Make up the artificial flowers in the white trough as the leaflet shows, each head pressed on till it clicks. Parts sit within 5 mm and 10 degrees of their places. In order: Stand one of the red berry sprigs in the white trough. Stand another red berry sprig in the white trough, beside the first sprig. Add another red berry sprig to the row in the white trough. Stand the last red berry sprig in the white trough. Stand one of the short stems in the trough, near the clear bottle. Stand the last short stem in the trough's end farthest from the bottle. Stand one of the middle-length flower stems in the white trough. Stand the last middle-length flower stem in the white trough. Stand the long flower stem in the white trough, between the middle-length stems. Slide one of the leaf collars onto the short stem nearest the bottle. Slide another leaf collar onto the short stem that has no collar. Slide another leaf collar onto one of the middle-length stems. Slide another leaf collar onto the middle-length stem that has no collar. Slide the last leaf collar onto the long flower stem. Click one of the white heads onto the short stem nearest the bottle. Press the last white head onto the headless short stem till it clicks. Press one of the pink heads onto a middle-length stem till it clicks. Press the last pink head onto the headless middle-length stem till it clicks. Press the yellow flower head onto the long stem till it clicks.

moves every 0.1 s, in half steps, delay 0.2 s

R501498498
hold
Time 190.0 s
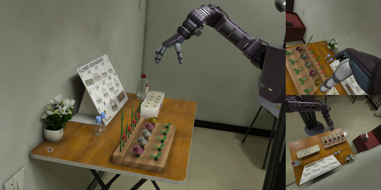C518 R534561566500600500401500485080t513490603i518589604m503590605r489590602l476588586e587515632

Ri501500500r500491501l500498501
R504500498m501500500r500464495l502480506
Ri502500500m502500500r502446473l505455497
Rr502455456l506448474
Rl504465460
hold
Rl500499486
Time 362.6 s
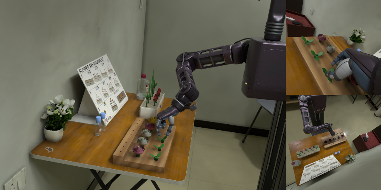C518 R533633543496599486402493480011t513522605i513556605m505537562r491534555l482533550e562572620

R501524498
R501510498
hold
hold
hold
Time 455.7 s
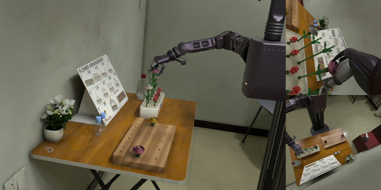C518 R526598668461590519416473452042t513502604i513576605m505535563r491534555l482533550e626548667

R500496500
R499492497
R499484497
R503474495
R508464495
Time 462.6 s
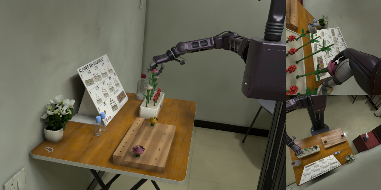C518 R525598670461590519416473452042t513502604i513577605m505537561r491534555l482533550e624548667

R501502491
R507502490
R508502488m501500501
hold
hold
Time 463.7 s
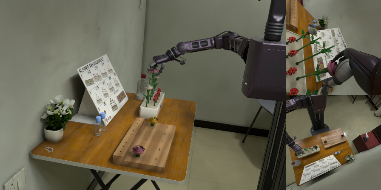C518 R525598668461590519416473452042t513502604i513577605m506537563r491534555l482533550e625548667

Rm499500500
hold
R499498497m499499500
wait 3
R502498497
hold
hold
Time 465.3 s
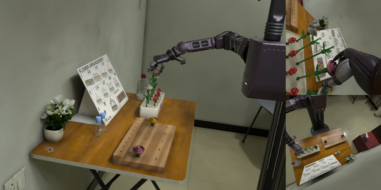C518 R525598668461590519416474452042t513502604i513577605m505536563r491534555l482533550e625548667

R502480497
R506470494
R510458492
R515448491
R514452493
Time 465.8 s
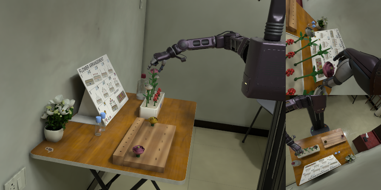C518 R526593668461590519416474452042t513502604i513577605m505536563r491534555l482533550e626548667

R509472494
hold
hold
hold
hold
R499498490t500501500
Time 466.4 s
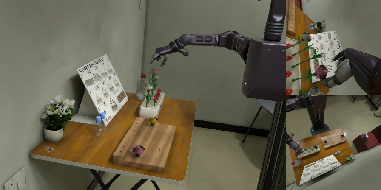C518 R528586667461590519416474452042t513502604i513577605m505536563r491534555l482533550e630548667

R498494482t500506500i500495500m500500498r500500499l500500499
R492484461t500503500i500497500m500500499r500500501l500499500
R483474441t500505500i500496500r500500499l500500499
R478462416t500500501i500501500r500500501l500500501e478482497
R475456400i500501500e466474497
R474456390t500499500i500501500e456468495
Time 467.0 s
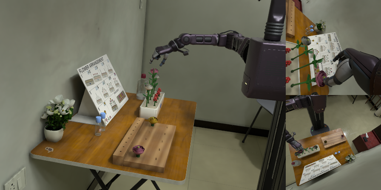C518 R526583661461590519416474452037t513505604i513573605m505536562r492534555l482532550e628547667

R473460384
R475466381
R478472380l500500499
R480482377
R481490375
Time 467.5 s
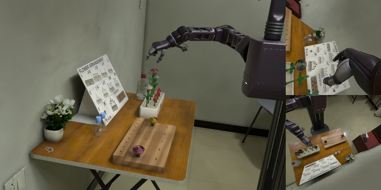C518 R520574636461590519416474452037t513505604i513574605m505536562r492534556l482533551e618540666

R484502375e417470470
R487512377e414472463
R489518378
R492526377
R493532379
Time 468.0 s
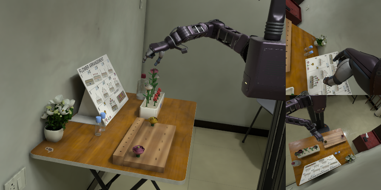C518 R516573607461590519416474452037t513505604i513574605m505536562r492534556l482533550e598533659

R496536382e408504433
R497540384e410506422
R497544384
R499550385
R499550387500500500500
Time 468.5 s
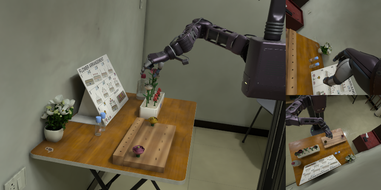C518 R514580578461590519416473452037t513505604i513574605m505536562r492534556l482533550e575532643

R502552387e434530397
R502554387500500500500e441510385
R503556390e452494380
R502558391e461508377
R503560392500500500500e471532388
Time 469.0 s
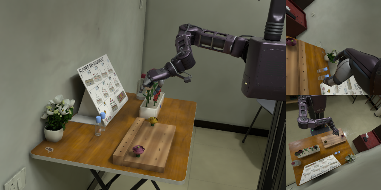C518 R514593551461590519416474453037t513505604i513574605m505536562r492534556l482533550e558538619

R502560394
R501562396
R498566396e501610415
R495574406e514634431
R491580422e527636441
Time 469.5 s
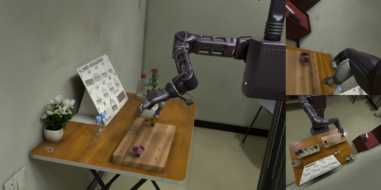C518 R514607526462590519416474453037t513505604i513574605m505536562r492534556l482533550e551546591

R486574448e529602452
R485562469e528578468
R487540487e520552487
R492524497e514536497
hold
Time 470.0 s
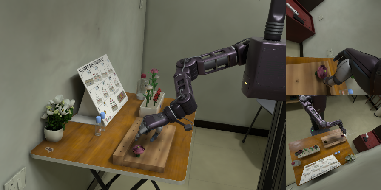C518 R512624508462590519416475453037t513505604i513574605m505536562r492534556l482533550e556573577

R498502503500500500500
hold
R502500501
hold
R497506501
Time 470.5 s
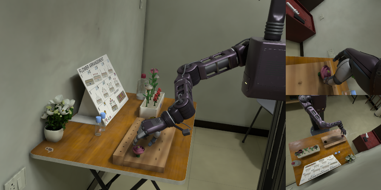C518 R511627508462590519416474453037t513505604i513574605m505536562r492534556l482533550e558577577

R490514505e509522501
R483528508499502502500e518538502
R480540513e522546503
R481542511e520540499
R487534508e518532498
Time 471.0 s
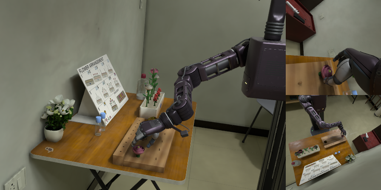C518 R509630509462590519415474453037t513505604i513574605m505536562r492534556l482533550e560581577

R493520503e511520498
Re506510499
hold
hold
hold
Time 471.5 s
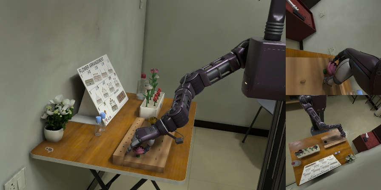C518 R506637511462590519415474454037t513505604i513574605m505536562r492534556l482533550e563587577

hold
hold
R502500501
R501500503
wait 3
R501498498503500499500t500505500i500496500
R502498497e506506494
Ri500496500e509512497
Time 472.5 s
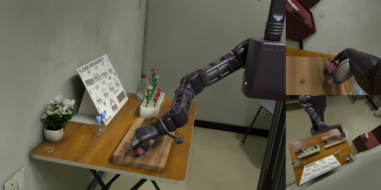C518 R506637511462590519415474454037t513505604i513574605m505536562r492534556l482533550e563587577

R501500498t500504500i500496500
R500502500t500504500i500495500
Rt500504500i500495500
R500502500t500504500i500495500
R500502500t500504500i500495500
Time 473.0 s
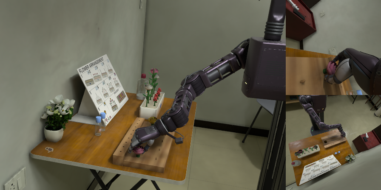C518 R506637511462590520415475453027t513512604i513567606m505536562r492534556l482533550e564589576

R500504500t500504500i500495500
R500504500t500499500i500494500
R499506502i500494500m500500501
R497506501i500494500
R497508501i500494500
R499510502t500503500i500497499
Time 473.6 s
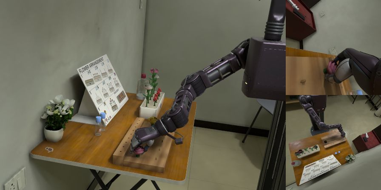C518 R506638511462590520415474453021t513513605i513559606m505536561r492534556l482533550e564589576

R499514502t500508499i500494498m500501500r500500498l501500499
R501516503m500501499l501500498
Rt500508499i500494499m500500498r500500497
Ri501495499l500500498
R500508500t500506500m500499499r500500498l500500498
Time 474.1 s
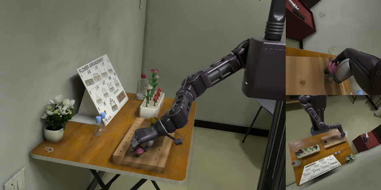C518 R505638511461590520416474453019t513515604i513555605m505537558r492534555l482533549e565589576

R500504500r500500498
R500502500
hold
Rr500501498l500501499
hold
hold
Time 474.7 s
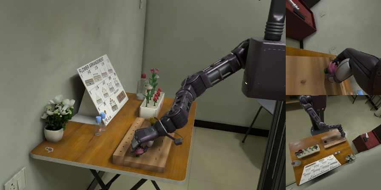C518 R505638511462590520415474453018t512515604i513554605m505537556r492534551l482533546e565589576

R500494500
R500484500
R501462506t501505499i500496499m500500499
R502442516t501504500i500497500m501500500
R503426535
R506420557i500496499m500500501r500500501
R508418579
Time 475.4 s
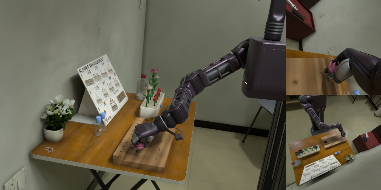C518 R505632512462590520415474453018t513516604i513555605m505537556r492535550l482534545e563587579

R511424593e487466601
R511432600t500505499i501495499
R510436605t500506499i501494499r500500499
R511440608
R513444609m500500499r500501499e514448607
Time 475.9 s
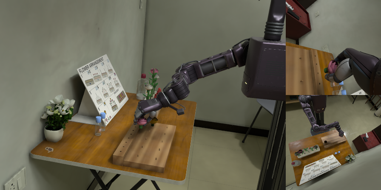C518 R507614530461590520416474453018t513515605i513556605m505537556r492534551l482534545e559580600

R513446609e514418610
R513448611e524412609
R512450610e540432603
R512450610e556450604
R513450611498498499500e566454596
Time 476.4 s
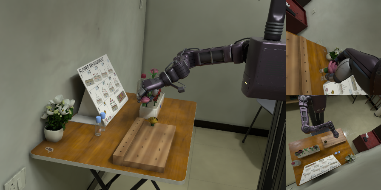C518 R510601557461590520416474453017t513516604i513555605m505537556r492535550l482534545e563567625

R513450609t499504500i500495499e574460589
R513452611t499503500i500496499m500500501
R513454611r500500501
R512460613
R512462613m500500501
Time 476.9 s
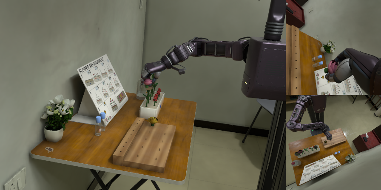C518 R512589584461590519416474453018t512516604i513555605m505537556r492535550l482534545e579556648

R511468615
R513476616
R512490617
R513504616i501495499
R511528608t501505499i501494499
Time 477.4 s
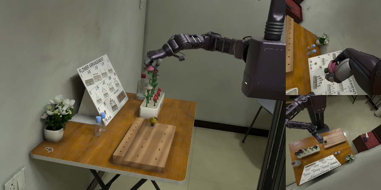C518 R515581612461590519416474452018t512516604i513556605m505537556r492535551l482534545e600550661

R510546598r500500499
R507556574m500500499
R506550549
R504536524
R502520508t500503500i500496499
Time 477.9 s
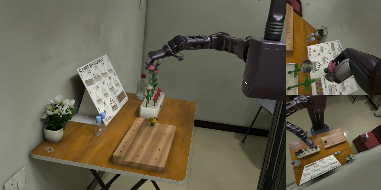C518 R517588637461590519416474453017t513516604i513555605m505537556r492535550l482534545e615551665

Rm500500501
Rr500500501
hold
hold
R501500498500498500500
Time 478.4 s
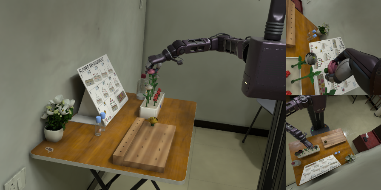C518 R517593640462590519416474453018t513515604i513555605m505537556r492535550l482534545e616552665

hold
R502502497
R503506495
R502508494
R501510496
R501510496
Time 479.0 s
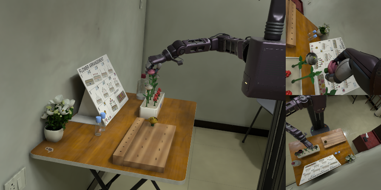C518 R518593640461590518416474452018t513515604i513555605m505537556r492535551l482534545e616552665

R501512498
R501510498
R501510498
R501508498
hold
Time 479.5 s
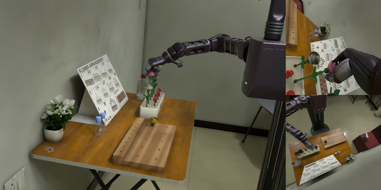C518 R518596639461590518416474452018t513515604i513555605m505537556r492535551l482534545e616552665

hold
hold
R502504501
R502508504t500505499m500500501
R504512505i501495499
R502514504t499506499r500500499
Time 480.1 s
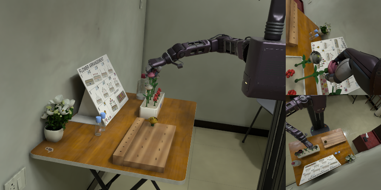C518 R518597640461590518416474452018t513515604i513555605m505537556r492535551l482534545e616553665

R502518501t499505500m500500501
R500520500
hold
hold
R497506501
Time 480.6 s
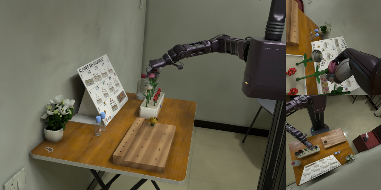C518 R519599640461590518416474452018t511516604i513555605m505538555r492535550l482534545e616553665

R500500500t502505499m500499500
hold
hold
R499500497
hold
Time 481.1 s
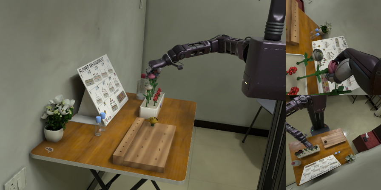C518 R518599641461590518416474452017t513516604i513555605m505537555r492535550l482534545e616553665

Rt500504500i500496499m500500501
Rt500502500i500498500
Rt501500500i500499500m500501500
Rt500498500i500502500m500500499
Rt500496500i500504500m500500499
Rt500489500i500515500m500500502r500500501l500500501
Rt500483500i500521500m500498504r500499503
Rt500489500i500516500m500498505r500499504l500500502
Rt500496501m500500505r500499504l500500502
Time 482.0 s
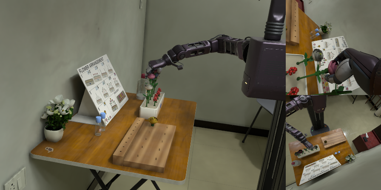C518 R518599641461590518416474452024t513512604i513560605m505537555r492535550l482534545e616553665

Rt500501500m500500505
Rm500500506l500500501
Rm500501507r500500501l501499502
R499504497m499501507
R499504497m499501507
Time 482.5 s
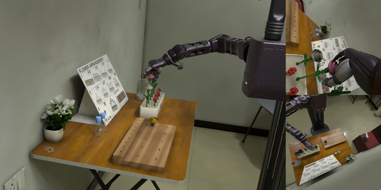C518 R518599640461590518416474452041t513502604i513576605m505536560r492534555l482534548e616553665

R501504496l500500501
hold
R499504497
R499504497
hold
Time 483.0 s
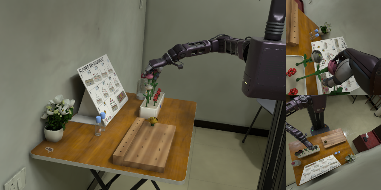C518 R519598640461590518416474452042t513502604i513576605m505537565r492534555l482533550e616553666

Rm501500502
Rm501500501
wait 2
R502504501m500500499
R505504503
R507504507
R507502507m500500499
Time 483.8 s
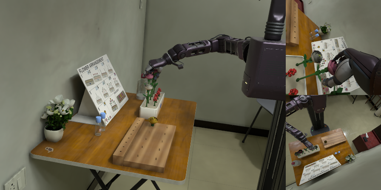C518 R519598640461590518416474452042t513502604i513576605m506537565r492534555l482533550e616553666

R507502504
Rm499500499
R503500499
R500496500
R500492500
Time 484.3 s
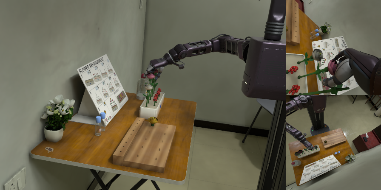C518 R520598641461590518416474452042t513502604i513576605m505537563r492534555l482533550e618552666

R499484497
R503474495
R507464493
R513452492
R515448491
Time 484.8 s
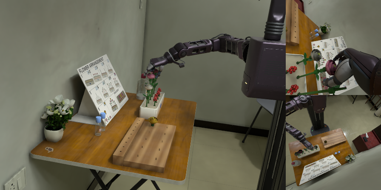C518 R520596641462590518416474452042t513502604i513576605m505537562r492534555l482533550e619552666

R512462493
hold
hold
hold
hold
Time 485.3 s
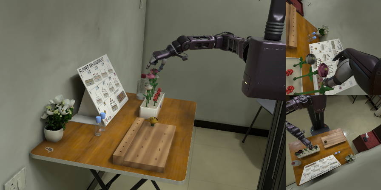C518 R523587640461590518416474452042t513502604i513576605m505537562r492534555l482533550e621550666

hold
hold
R498500496
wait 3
R504502491t500501500
R506504483t500506500i500495500m501500499r500500499l500500499
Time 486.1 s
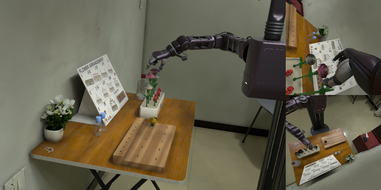C518 R522587640461590518416474452042t513502604i513576605m505537562r492534555l482533550e621550666

R518510462t500503500i500497500m501500500r499500500l500499500
R529518440500502500500t500505500i500495500m500500499r500500499l500500499
R539526415500504500500t500499500i500501500m500500501r500500501l500500501
R541534398500504500500i500501500
R533542388500504500500e458522494
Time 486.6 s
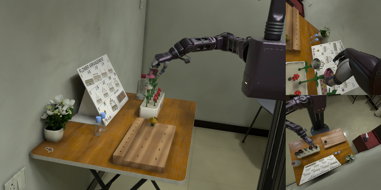C518 R526590632461590519416474453035t513506604i513572605m505537562r492534555l482533550e621550666

R521548387500506500500e432530487
R507554387500506500500
R496560390500506500500
R488568394500508500500
R483574398500510500500
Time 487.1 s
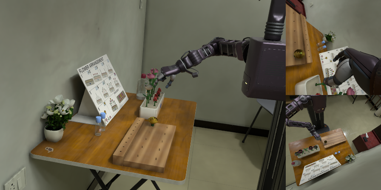C518 R532601606462590520414474456038t513505604i513574605m505537563r492534556l482533551e609557664

R484582408500512500500
R484586422503512499500e433574430
R485580447503510499500e458560444
R484566470e479542462
R490544489e497524483
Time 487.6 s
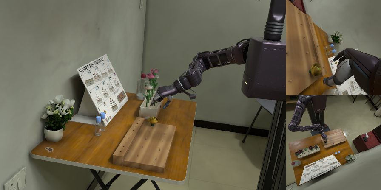C518 R528620585465590524410474464038t513505604i513574605m505537563r492534556l482533551e588575649

R495524497e500510493
R498508499499500502500
hold
hold
hold
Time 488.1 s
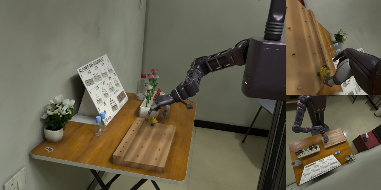C518 R526628583465590525410474465038t513505604i513574605m505537563r492534556l482533551e585581643

hold
R496510502
R492522505501502498500
R487536508
R485540509
R486536507
R490524505
